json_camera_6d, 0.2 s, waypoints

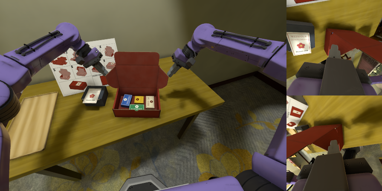R 141 -114 591, -47 58 67, 88 32 34, 0. L -203 -120 596, 47 59 65, 88 -31 -36, 0. Base. Camera 569, 0 -66 -75
{"right": {"position": [0.141, -0.114, 0.591], "rotation": [0.016, -0.750, 0.662, 0.882, 0.322, 0.343], "gripper": 0.000}, "left": {"position": [-0.203, -0.120, 0.596], "rotation": [0.012, -0.747, 0.665, 0.881, -0.307, -0.361], "gripper": 0.000}, "base": [0.000, 0.000, 0.000]}

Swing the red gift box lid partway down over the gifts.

{"right": {"position": [0.107, -0.121, 0.596], "rotation": [0.025, -0.749, 0.662, 0.882, 0.328, 0.338], "gripper": 0.000}, "left": {"position": [-0.169, -0.126, 0.599], "rotation": [0.012, -0.747, 0.665, 0.881, -0.307, -0.361], "gripper": 0.000}, "base": [0.000, 0.000, 0.000]}
